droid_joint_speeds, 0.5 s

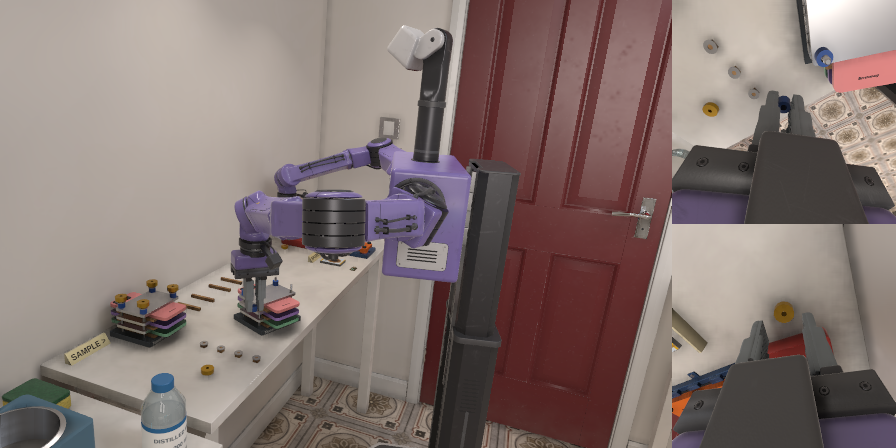R joints 115 73 48 96 -60 -86 -17, 485 -438 54, 0 0 -100, 88 -48 1, 40. L joints 113 66 60 128 -60 -92 27, 400 236 99, 0 -1 -100, -86 -52 0, 14. Torso joints 739. Base. Camera 123 1192 566, 11 -96 -27, -99 -13 6

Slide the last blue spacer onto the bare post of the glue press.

[0.01, 0.00, 0.00, 0.01, 0.00, -0.01, 0.01, 0.58, 0.03, -0.71, 0.16, 0.09, 0.11, 0.24, 0.62, 0.90, 0.000, 0.000, 0.000, 0.000]
